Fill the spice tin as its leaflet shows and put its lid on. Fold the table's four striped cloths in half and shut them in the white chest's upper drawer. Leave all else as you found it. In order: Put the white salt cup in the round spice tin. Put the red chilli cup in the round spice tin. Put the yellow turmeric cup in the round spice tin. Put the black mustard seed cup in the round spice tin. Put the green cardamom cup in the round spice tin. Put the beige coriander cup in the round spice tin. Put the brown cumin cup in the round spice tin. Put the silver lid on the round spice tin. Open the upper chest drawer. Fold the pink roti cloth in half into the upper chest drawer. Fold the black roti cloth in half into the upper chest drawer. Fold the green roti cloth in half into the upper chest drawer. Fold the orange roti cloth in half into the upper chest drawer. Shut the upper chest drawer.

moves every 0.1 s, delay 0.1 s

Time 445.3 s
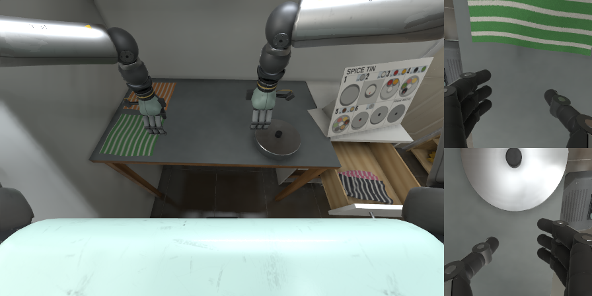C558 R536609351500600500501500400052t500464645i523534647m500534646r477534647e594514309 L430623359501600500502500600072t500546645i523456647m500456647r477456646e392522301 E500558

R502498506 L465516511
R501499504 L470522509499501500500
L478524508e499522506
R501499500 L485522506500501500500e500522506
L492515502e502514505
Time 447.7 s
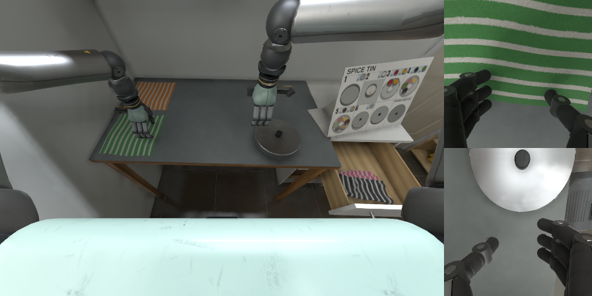C558 R537608353500600500501500400052t500464645i523534647m500534646r477534647e593514310 L414640364500600499504501600072t500546645i523456647m500456647r477456646e389535302 E500558

L500507498e500509502
L500504498e500510502
R500500499 L500502498e501508502
Le502504502
hold
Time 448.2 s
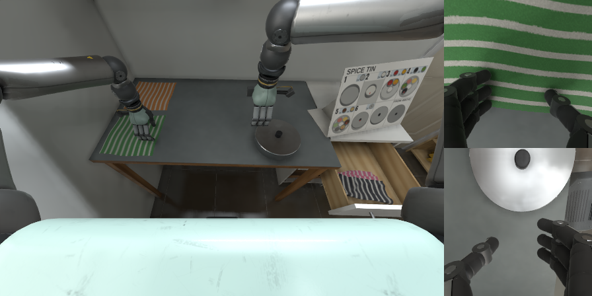C558 R537609353500600500501500400052t500464645i523534647m500534646r477534647e593514310 L414643364500600499504501600072t500546645i523456647m500456647r477456646e388539302 E500558

hold
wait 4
L501500499
L503500499
L505500499
L507499499
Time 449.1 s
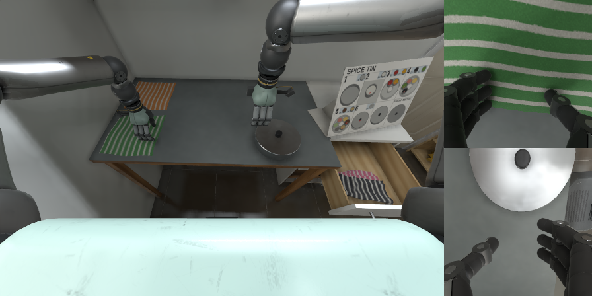C558 R537609353500600500501500400052t500464645i523534647m500534646r477534647e593514310 L414643364500600499504501600072t500546645i523456647m500456647r477456646e388539303 E500558

L508499499
L508499499
L508499499
L507499499
L507499499
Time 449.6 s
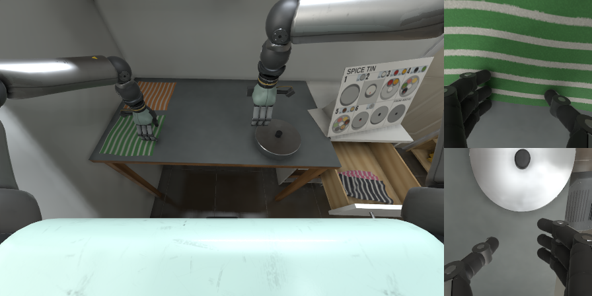C558 R537609353500600500501500400052t500464645i523534647m500534646r477534647e593514310 L418643364500600499504501600072t500546645i523456647m500456647r477456646e390539304 E500558

L507499498
L507499498
L507499499
L507499499
L508499499
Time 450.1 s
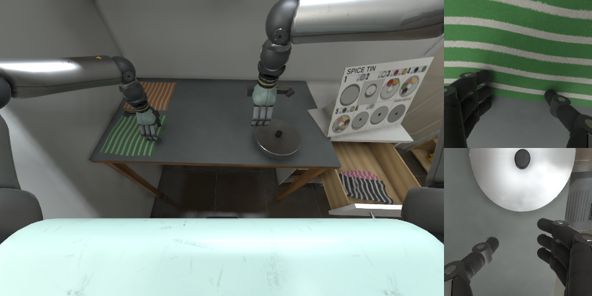C558 R537609353500600500501500400052t500464645i523534647m500534646r477534647e593514310 L422643364500600499504501600072t500546645i523456647m500456647r477456646e391539305 E500558

L508499499
L507499499
L507499499
L507499499
L508499499
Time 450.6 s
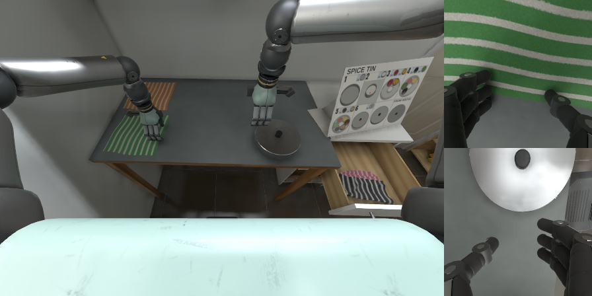C558 R537609353500600500501500400052t500464645i523534647m500534646r477534647e593514310 L425643364500600499504501600072t500546645i523456647m500456647r477456646e393539306 E500558

L508499498
L507499498
L505499499
L503499499
hold
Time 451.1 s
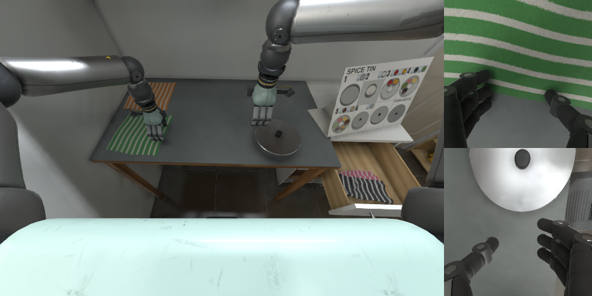C558 R537609353500600500501500400052t500464645i523534647m500534646r477534647e593514310 L429643364500600499504501600072t500546645i523456647m500456647r477456646e394539307 E500558

hold
hold
Lt500500499
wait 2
Lt500500501
L501500499501499500500t500500501
hold
L501500499
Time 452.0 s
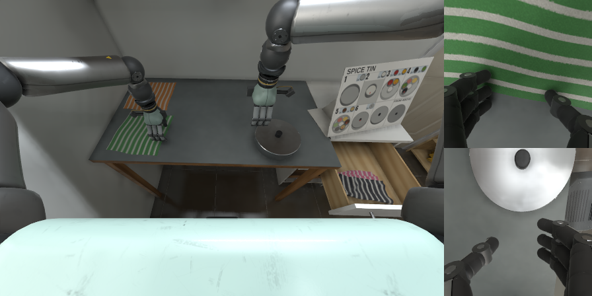C558 R537609353500600500501500400052t500464645i523534647m500534646r477534647e593514310 L429643364500600500503500600072t500546645i523456647m500456647r477456646e393540307 E500558

L502500499
L503500499
L504500499
L505500499t500501500
L505500499
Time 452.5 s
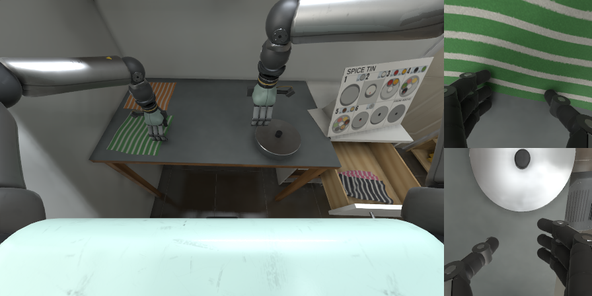C558 R537609353500600500501500400052t500464645i523534647m500534646r477534647e593514310 L430643364500600500503500600072t500546645i523456647m500456647r477456646e394540307 E500558

L505500499500500500500t500501499
L504500499
L504500499
L504500499
L505500499
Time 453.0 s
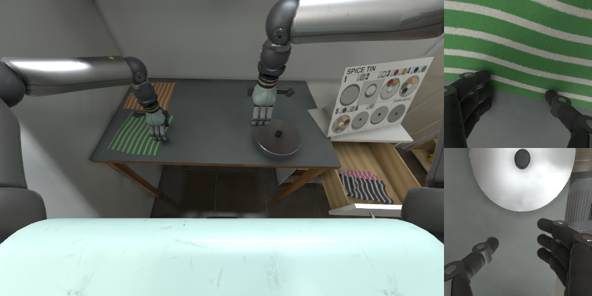C558 R537609353500600500501500400052t500464645i523534647m500534646r477534647e593514310 L431643364500600500503500600073t500547644i523455647m500456647r477456646e395540308 E500558

L505500499
L505500499t500499501
L505500499501499500500
L505499499i500501499
L505500499
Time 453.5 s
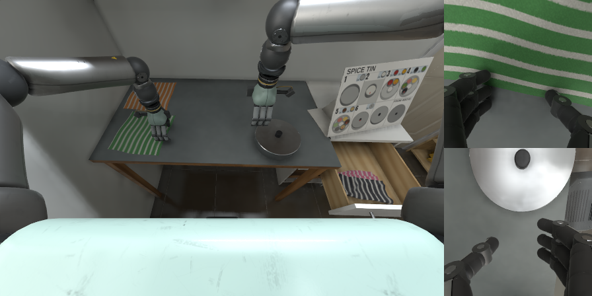C558 R537609353500600500501500400052t500464645i523534647m500534646r477534647e593514310 L433643364500600500502500600072t500546645i523456647m500456647r477456646e396540308 E500558

L504500499
L504499499
L504499499i500499501
L504499499
L504500499
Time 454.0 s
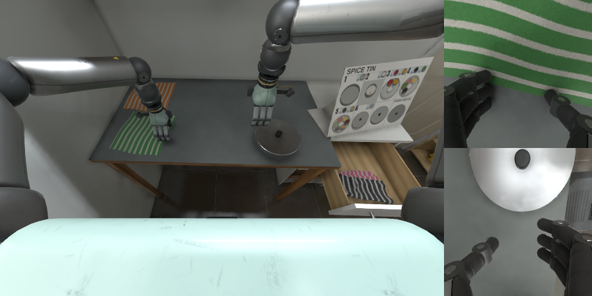C558 R537609353500600500501500400052t500464645i523534647m500534646r477534647e593514310 L435643364500600500502500600072t500546645i523456646m500456647r477456646e396540309 E500558

L504500499500499500500
L504500499
L504500499
L504500499
L504500499t500501499
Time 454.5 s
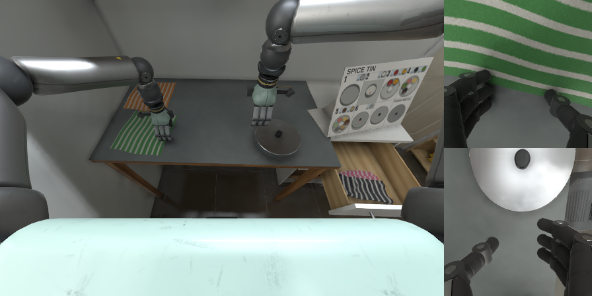C558 R537609353500600500501500400052t500464645i523534647m500534646r477534647e593514310 L437643364500600500501500600072t500546645i523456647m500456647r477456646e397540309 E500558

hold
L502500499
hold
hold
L501498499t500498500i500502500m500502500r500502500
L501496499500500500500t500494501i500505500m500505500r500505500
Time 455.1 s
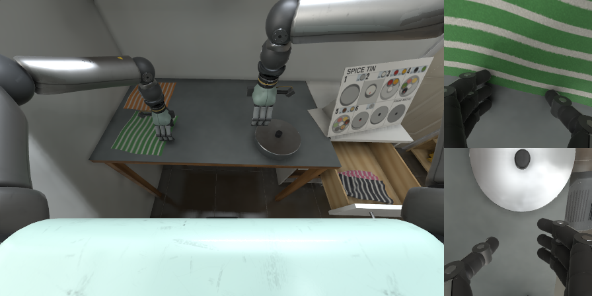C558 R537609353500600500501500400052t500464645i523534647m500534646r477534647e593514310 L437643364500600500501500600073t500546644i523456647m500456647r477456646e398540310 E500558

L499492500500501500500t500491501i500509500m500509500r500509500
L497489500499502500500t500488500i500511500m500511500r500511500
L494491500499502500500t500488500i500512500m500512500r500512500
L492496501500502500500t500494499i500503500m500503500r500503500
L490499501500503500500t500481495i500510498m500510498r500510498
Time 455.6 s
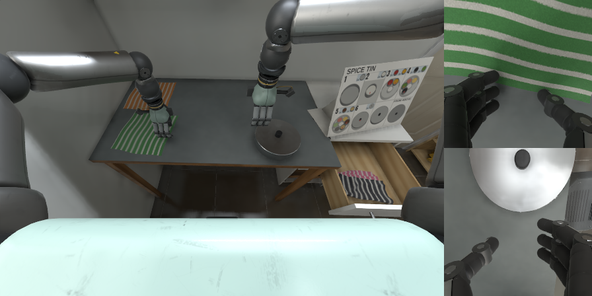C558 R537609353500600500501500400052t500464645i523534647m500534646r477534647e593514310 L435640364500600499504501600047t500534645i523468647m500469647r477469647e397538309 E500558

L489499501500503500500t500499500i500502500m500502500r500502500
L489499501500503500500t500500501i500501500m500501500r500500501
L489499501500504500500t500491498i500506499m500506499r500506499
L490499501500504500500t500501501i500501500m500500501r500501500
L491499501500503500500
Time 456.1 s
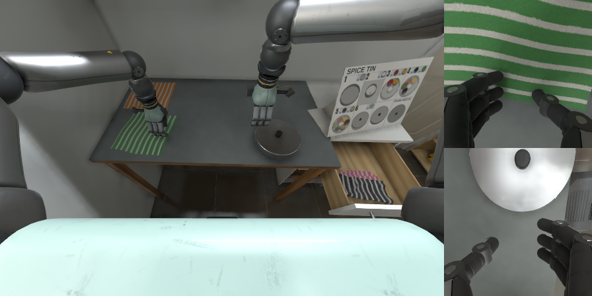C558 R537609353500600500501500400052t500464645i523534647m500534646r477534647e593514310 L429640365500600499512501599034t500525644i523474646m500474646r477474646e395538308 E500558

L494502500500502500500i500498501m500497501
L497504499
L499506499
L500506499
L500504499
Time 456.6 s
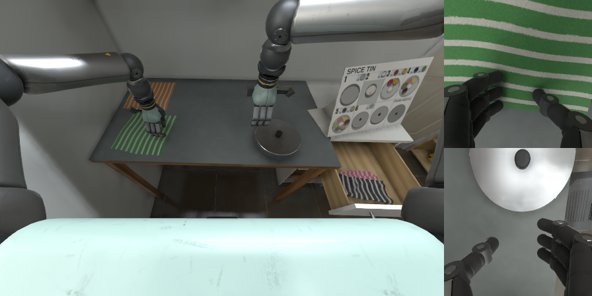C558 R537609353500600500501500400052t500464645i523534647m500534646r477534647e593514310 L427642366500600498513502599040t500529645i523472647m500472647r477473646e395539308 E500558

L500502499
hold
hold
Lt500497500i500503500m500504500r500503500
Lt500493500i500507500m500508500r500506500
Lt500490500i500510500m500511500r500510500
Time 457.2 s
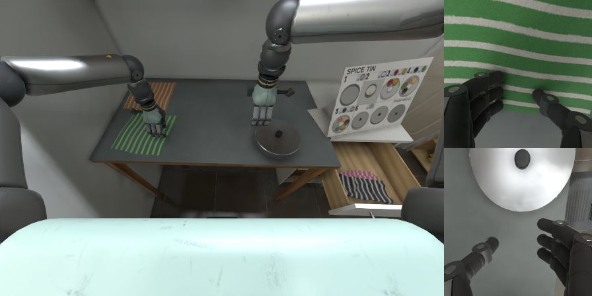C558 R537609353500600500501500400052t500464645i523534647m500534646r477534647e593514310 L427643366500600499513501599033t500527645i523476647m500477647r477476646e394540308 E500558

Lt500488500i500512500m500512500r500511500
Lt500488500i500511500m500506500r500511500
Lt500495500i500505500m500506500r500504500
Lt500501500i500504500m500504500r500505500
Lt500496498i500502499m500503499r500501499
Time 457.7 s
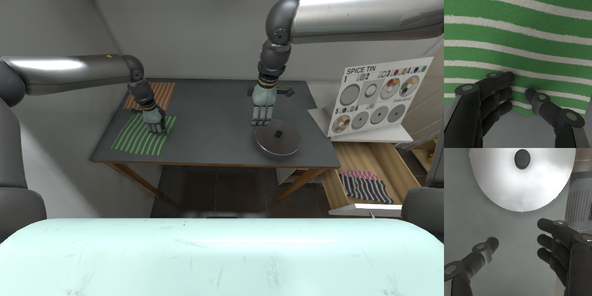C558 R537609353500600500501500400052t500464645i523534647m500534646r477534647e593514310 L427643366500600499513501599015t500519645i523487647m500486647r477486646e394540308 E500558

Lt500497500i500502500m500502500r500501500
Lt500495500m500501500r500501500
Lt500495500
Lt500497499i500502500m500502500
Lt500493497i500504499m500505499r500503499
Lt500493497r500504499
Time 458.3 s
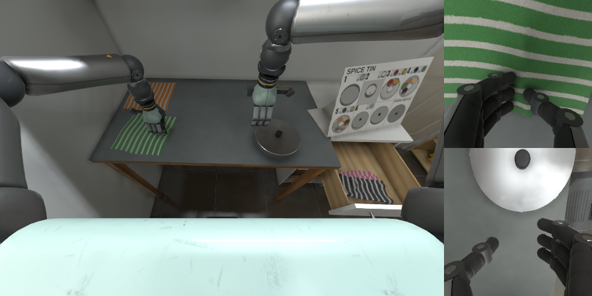C558 R537609353500600500501500400052t500464645i523534647m500534646r477534647e593514310 L427643366500600499513501599009t500516645i523489647m500489647r477488646e394540308 E500558

Li500503499r500503499
Lm500503499
Li500502499r500501500
hold
hold
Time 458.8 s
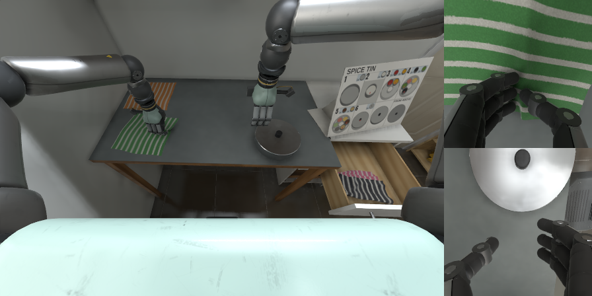C558 R537609353500600500501500400052t500464645i523534647m500534646r477534647e593514310 L427643366500600498513502599001t500511643i523493645m500492646r477491645e395540308 E500558

Lt500499500
L501499499
Lt500501501i500499501m500499500r500499500
Lt500502501r500499501
hold
Lt500502501
hold
Lt500502501m500500501
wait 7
Lt500496500i500497501m500503499r500498501
hold
Li500497500r500498500
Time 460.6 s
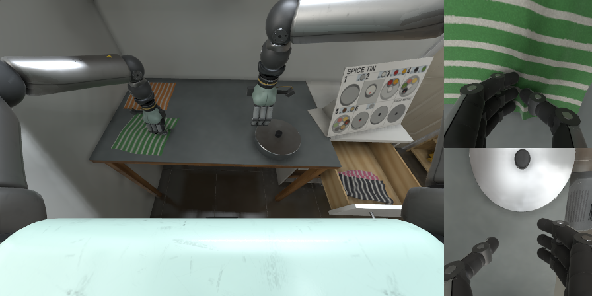C558 R537609353500600500501500400052t500464645i523534647m500534646r477534647e593514310 L427643366500600499513501599000t500510644i523491647m500494646r477491647e395540308 E500558

Lt500496499m500501499
hold
hold
Lm500502499
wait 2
L501499499m500504497
L501498499
L503497499
L505495499
L507495499
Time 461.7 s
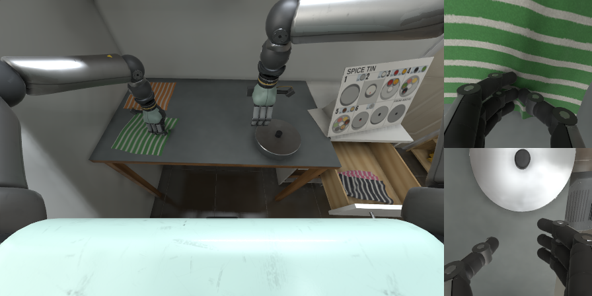C558 R537609353500600500501500400052t500464645i523534647m500534646r477534647e593514310 L428642365500600498513502599000t500508644i523489646m500494645r477489646e395539308 E500558

L509497499500499500500
L510498498
L511499498500499500500
L511499498
L511498498500499500500
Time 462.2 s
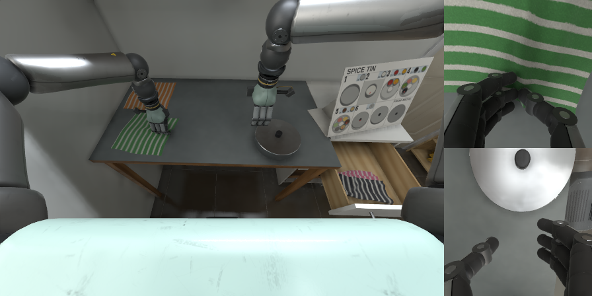C558 R537609353500600500501500400052t500464645i523534647m500534646r477534647e593514310 L433642365500600498511502599000t500508644i523489646m500494645r477489646e397539309 E500558

L511498499
L510499499500499500500e509497505
L508499498e507498504
L505498498501499500500
hold
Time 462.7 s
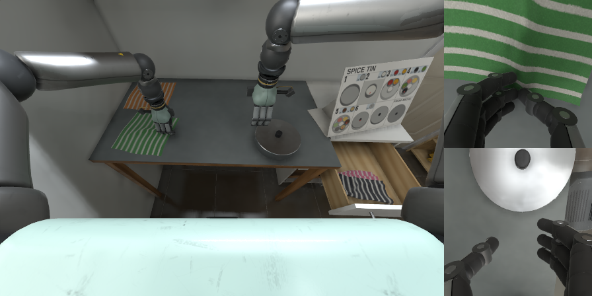C558 R537609353500600500501500400052t500464645i523534647m500534646r477534647e593514310 L438641365500600498510502600000t500508644i523489646m500494645r477489646e399539310 E500558

L500500499500500500500
hold
hold
L501497499t500505501i500499500m500495502r500499500
L501496499t500508501i500496500m500491502r500496500
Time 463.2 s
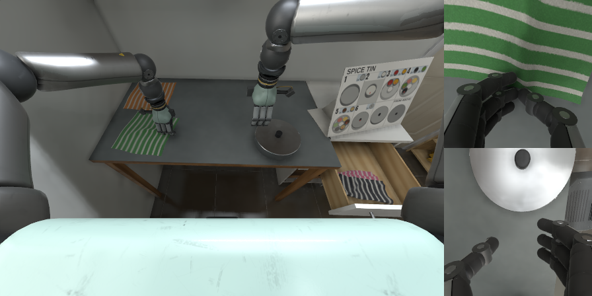C558 R537609353500600500501500400052t500464645i523534647m500534646r477534647e593514310 L438641365500600498510502600000t500509644i523489646m500493645r477489646e399539310 E500558

L501494500501501500500t500511500i500492500m500488501r500492500
L501492500t500512500i500490500m500488500r500490500
L499492500501501500500t500511500i500490500m500490500r500490500
L497493500
L493495501
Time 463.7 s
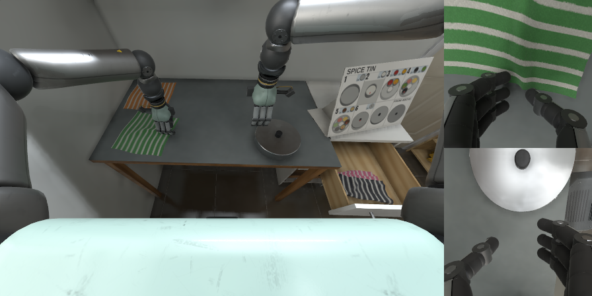C558 R537609353500600500501500400052t500464645i523534647m500534646r477534647e593514310 L438638365500600500511500599026t500522645i523479646m500479646r477479646e398537310 E500558

L489497501500501500500
L487499501m500499500
L487499501
L487499501
L489500500500501500500
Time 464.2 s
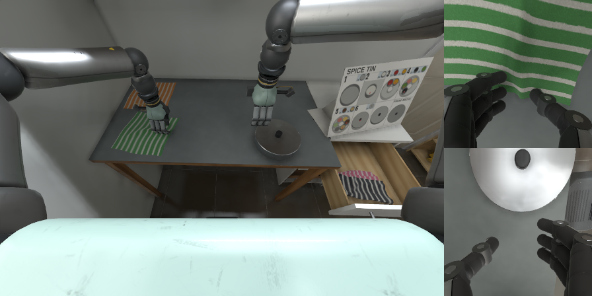C558 R537609353500600500501500400052t500464645i523534647m500534646r477534647e593514310 L431638367500600500512500599031t500525645i523476646m500476646r477476646e396537308 E500558

L493502500
L496504500
L499506499
L501507499
L501507499
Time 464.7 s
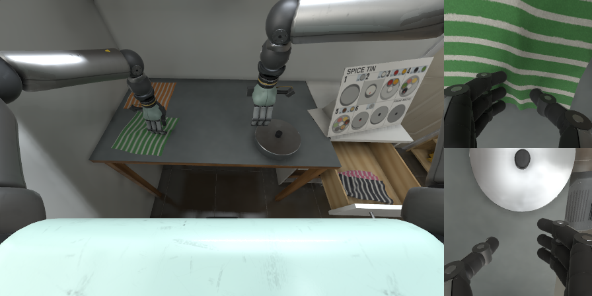C558 R537609353500600500501500400052t500464645i523534647m500534646r477534647e593514310 L429640367500600500513500599031t500525645i523476646m500476646r477476646e395538308 E500558

L500507499
L500505498
hold
hold
hold
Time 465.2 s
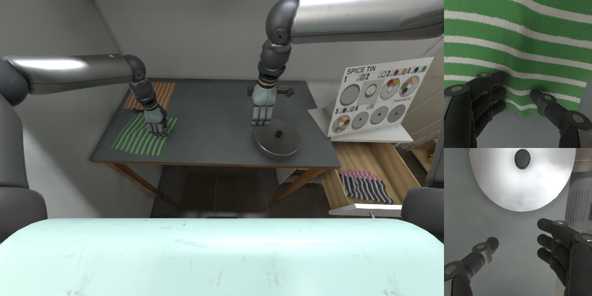C558 R537609353500600500501500400052t500464645i523534647m500534646r477534647e593514310 L429643367500600500513500599032t500525645i523476646m500476646r477476646e395540308 E500558

Lt500497500i500503500m500503500r500503500
Lt500493500i500506500m500506500r500507500
Lt500490500i500509500m500510500r500510500
Lm500507500r500507500
Lt500496499i500501500m500501500r500501500
Lt500493498i500503499m500503499r500503499
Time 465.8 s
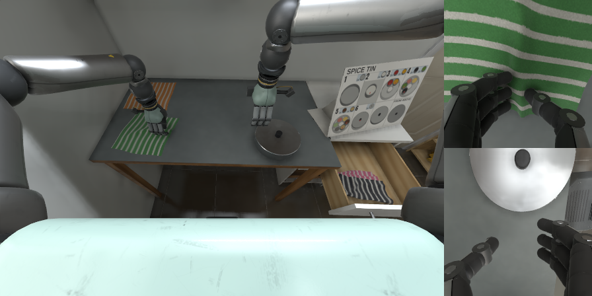C558 R537609353500600500501500400052t500464645i523534647m500534646r477534647e593514310 L429643367500600500513500599015t500517645i523484646m500485646r477485646e395540308 E500558

Li500503499m500503499r500503499
hold
Lt500497499
Lt500498499i500502500m500502500r500502500
L501500499i500502500
hold
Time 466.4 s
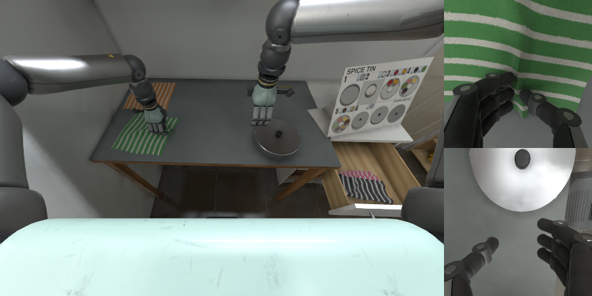C558 R537609353500600500501500400052t500464645i523534647m500534646r477534647e593514310 L429643367500600500513500599005t500511643i523487646m500488646r477488646e395540308 E500558

Lt500498500m500501500r500501500
hold
Li500502500m500501500r500501500
Lr500501500
Lt500499500m500501500
Li500502500m500502500r500501500
Lt500499500r500501500
Lt500499500
Lt500498500i500502500r500502500
L500499499
Lt500499500r500501500
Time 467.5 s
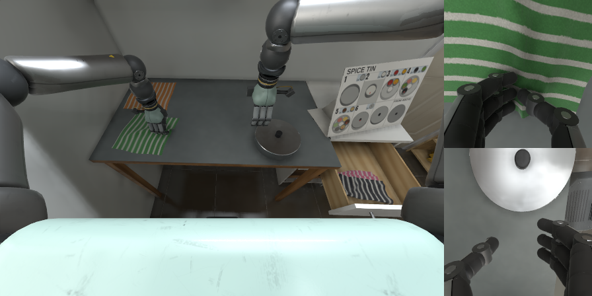C558 R537609353500600500501500400052t500464645i523534647m500534646r477534647e593514310 L429643367500600500513500599000t500508643i523491646m500491646r477491646e396540308 E500558

Lt500501501
hold
Lt500498500i500498500m500504498r500497501
Lt500498500
Lm500504498
Lm500504499
hold
hold
Lm500504498
hold
Lm500504498
Lm500504498
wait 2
L500498499t500507501i500498501m500493502r500497501
L500497499t500511501i500494501m500490502r500492501
L501494499499500500500t500514501i500491500m500487502r500490500
L501492499t500514501i500489500m500487501r500489500
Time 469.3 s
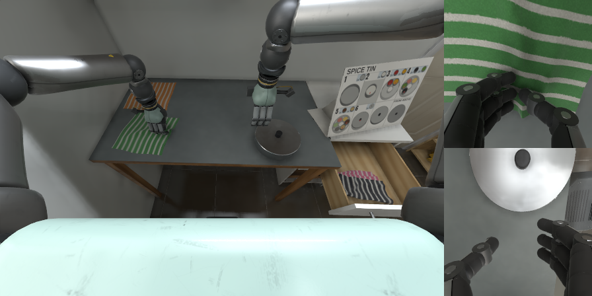C558 R537609353500600500501500400052t500464645i523534647m500534646r477534647e593514310 L429642367500600499513501599010t500514645i523486647m500487646r477485647e396539308 E500558

L501491500499500500500t500513500i500488500m500488500r500489500
L500492499499500500500t500513500i500488500m500488500r500489500
L500495498499500500500t500513500i500488500m500488500r500488500
L499497498t500512500i500489500m500489500r500489500
L499498498
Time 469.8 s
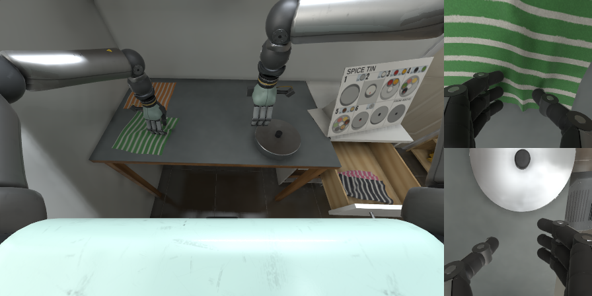C558 R537609353500600500501500400052t500464645i523534647m500534646r477534647e593514310 L429639367500600497513503599046t500532645i523469647m500469647r477469647e396538308 E500558

hold
L500499497
hold
L499498498m500499500
L499498498
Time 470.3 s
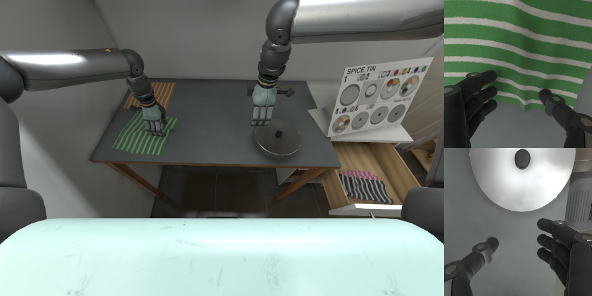C558 R537609353500600500501500400052t500464645i523534647m500534646r477534647e593514310 L428639366500600497513503599057t500538645i523463647m500464647r477463647e395538308 E500558

hold
L500499498
L500499497
hold
L500498498
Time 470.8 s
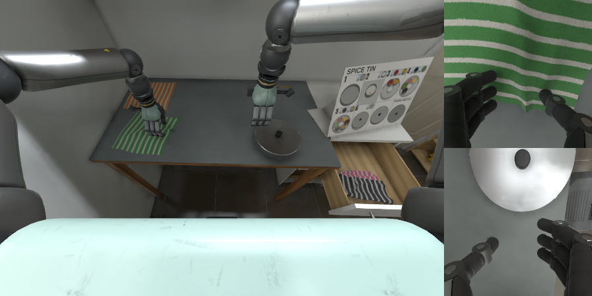C558 R537609353500600500501500400052t500464645i523534647m500534646r477534647e593514310 L428639365500600497513503599058t500538645i523463647m500463647r477463647e395538307 E500558

hold
L500499499
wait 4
L500500498
L500503498
L500505498
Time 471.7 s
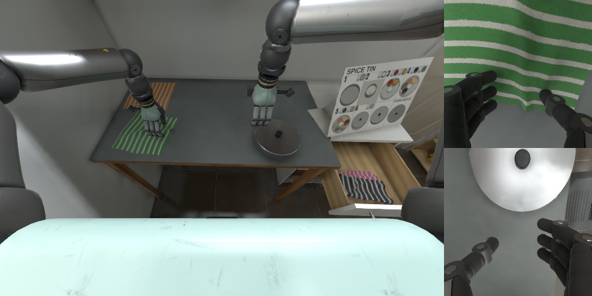C558 R537609353500600500501500400052t500464645i523534647m500534646r477534647e593514310 L427639365500600497513503599058t500538645i523463647m500463647r477463647e394538307 E500558

L501505498
L501505498
L500505497
L500505497
L501503498
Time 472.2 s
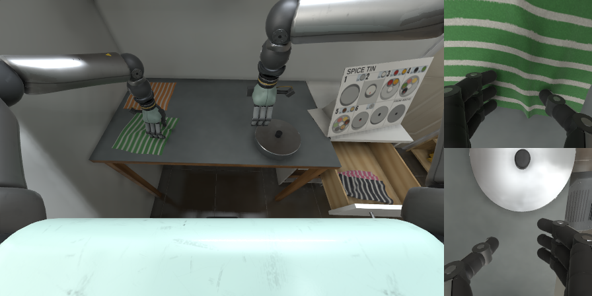C558 R537609353500600500501500400052t500464645i523534647m500534646r477534647e593514310 L427643364500600497513503599058t500538645i523463647m500463647r477463647e394540307 E500558

L501501499
hold
hold
Lt500496500i500504500m500504500r500504500
Lt500493500i500507500m500507500r500507500
L500500498t500490500i500510500m500510500r500510500
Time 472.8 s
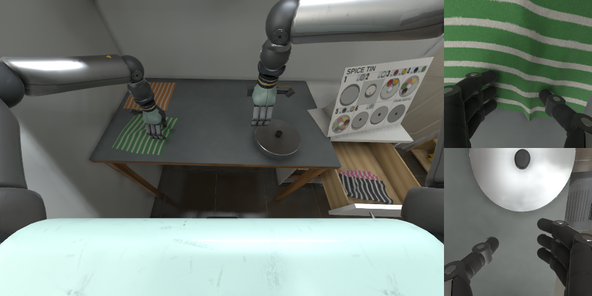C558 R537609353500600500501500400052t500464645i523534647m500534646r477534647e593514310 L428643365500600498513502599056t500538645i523465647m500465647r477465647e394540307 E500558

Lt500488500i500511500m500511500r500512500
Lt500488500i500512500m500512500r500512500
Lt500487500i500512500m500512500r500512500
Lt500487500i500512500m500512500r500512500
Lt500497499i500501499m500501499r500502499
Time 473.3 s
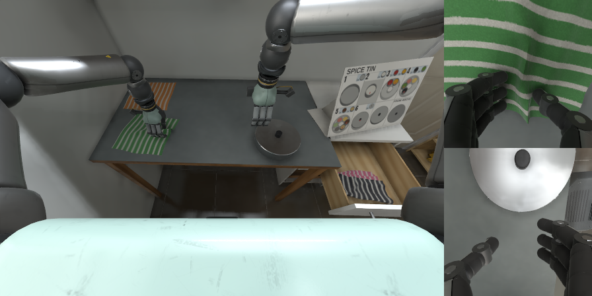C558 R537609353500600500501500400052t500464645i523534647m500534646r477534647e593514310 L428643364500600498513502599028t500527646i523481647m500481647r477481647e394540307 E500558

Lt500492498i500503499m500503499r500504499
Lt500499499i500503500m500503500r500503500
Lr500504500
Li500504500m500504500r500503500
Lt500496499i500500499m500500499r500501499
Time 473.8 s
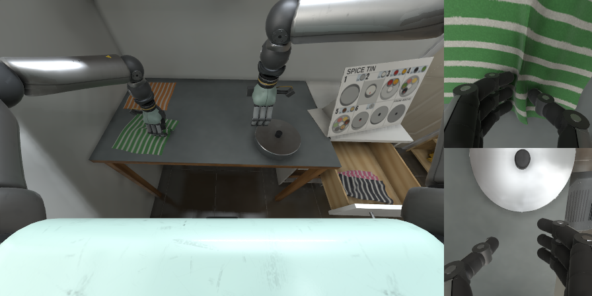C558 R537609353500600500501500400052t500464645i523534647m500534646r477534647e593514310 L428643364500600498513502599019t500523645i523487647m500487647r477488647e394540307 E500558

Lt500499500i500501500m500501500r500501500
Lt500495500i500501500m500501500
hold
Lt500495500
Lt500494500
Lt500498499r500501500
Lt500494498i500502499m500502499r500503499
Lt500493497i500504499m500504499r500504499
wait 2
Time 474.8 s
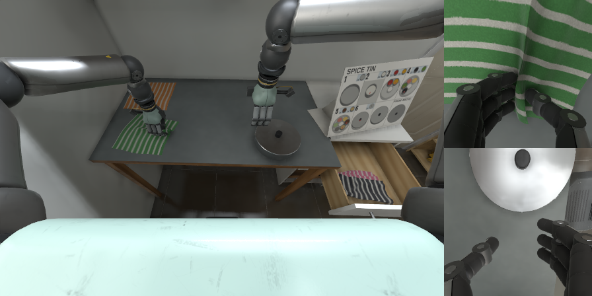C558 R537609353500600500501500400052t500464645i523534647m500534646r477534647e593514310 L427643364500600497513502599009t500516644i523491646m500490646r477491646e394540307 E500558

L501499498r500502500
L501499497t500497500
L500498497i500501500
L500498497m500502500
L500499496i500502500r500501500
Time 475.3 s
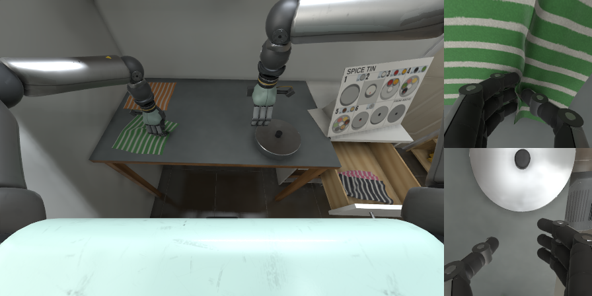C558 R537609353500600500501500400052t500464645i523534647m500534646r477534647e593514310 L427643363500600497513503599003t500512643i523493645m500492645r477493646e393540307 E500558

L500499496t500498500m500502500r500502500
L500499496m500502500
L501499496499500500500t500499500
L501499497
L500499497t500501500i500500501m500501500
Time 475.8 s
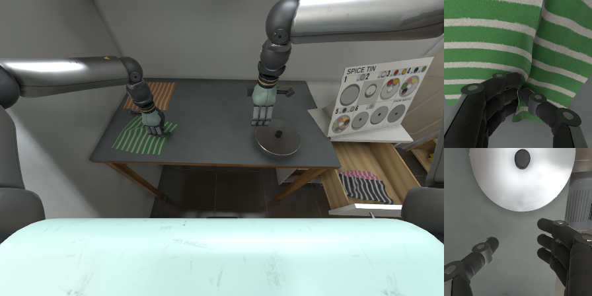C558 R537609353500600500501500400052t500464645i523534647m500534646r477534647e593514310 L427643362500600497513503599001t500512643i523494645m500493646r477495646e393540306 E500558

L500499496t500501501r500499500
L500499496t500502501
L500499496
L500499496
L500500496i500499500
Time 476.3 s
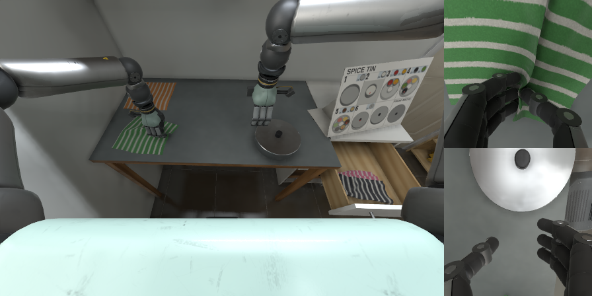C558 R537609353500600500501500400052t500464645i523534647m500534646r477534647e593514310 L427643360500600497513503599003t500514644i523494646m500494646r477494646e392540306 E500558

L500500496
L500500496m500499500
L500500496
L500500496499500500500
L500500495r500500501
